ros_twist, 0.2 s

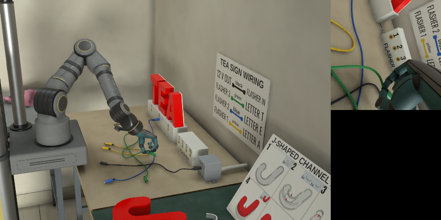R 420 -125 56, 7 -35 -93, 98 21 0, 0, tips 14 29 90, 16 45 91, 6 37 56. Base. Camera -18 -1535 839, 31 88 -37, 95 -32 2

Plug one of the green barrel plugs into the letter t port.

twist: {linear: {x: 0.027, y: 0.264, z: 0.007}, angular: {x: 0.04, y: 0.00, z: 0.72}}
gripper: {position: 0.000}
thumb: {thumb_x: 0.001, thumb_y: 0.007, thumb_z: -0.001}
index: {index_x: -0.002, index_y: -0.007, index_z: -0.004}
middle: {middle_x: 0.000, middle_y: 0.000, middle_z: -0.009}
cmd_vel: {linear: {x: 0.000, y: 0.000}, angular: {z: 0.00}}
